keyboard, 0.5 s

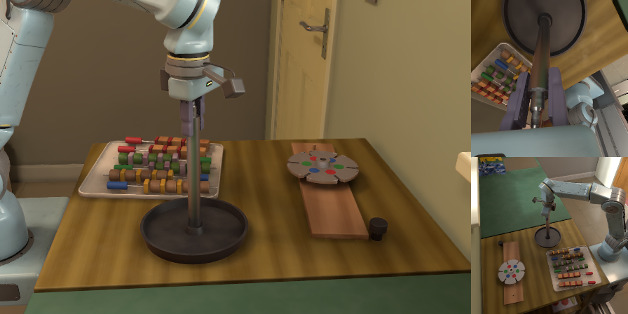R -68 300 758, 0 100 0, -46 0 -89, 21. Base. Camera 510, 1 42 91, 100 -2 0

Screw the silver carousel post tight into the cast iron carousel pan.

> a3 f1 w1 e22 x8
